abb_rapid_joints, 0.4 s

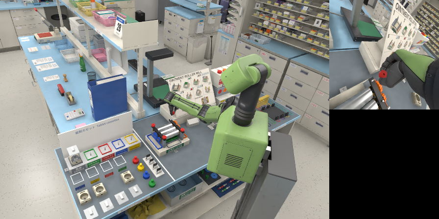R joints 25 42 57 -78 74, 468 -627 188, -2 -2 -100, -3 -100 2, 20, tips 14 28 124, 24 63 126, 6 64 125, -10 43 56. Torso joints 934. Base. Camera 113 714 1209, 24 -77 -58, -94 -33 5
MoveAbsJ [25.1,41.8,56.6,-78.0,74.2], vmax, fine, tool0;
g_MoveTo 20.2;
Set_thumb [14.2,28.3,123.6];
Set_index [23.9,63.3,125.5];
Set_middle [6.0,63.7,125.2];
Set_ring [-10.0,42.7,55.9];
Set_torso [933.7];
Set_base [0.0,0.0,0.0];

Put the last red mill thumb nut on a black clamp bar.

MoveAbsJ [25.0,41.8,56.9,-78.2,74.2], vmax, fine, tool0;
g_MoveTo 5.3;
Set_thumb [15.0,38.6,120.9];
Set_index [22.8,56.9,123.7];
Set_middle [5.6,59.1,123.9];
Set_ring [-10.0,42.7,55.8];
Set_base [-0.5,0.0,0.2];
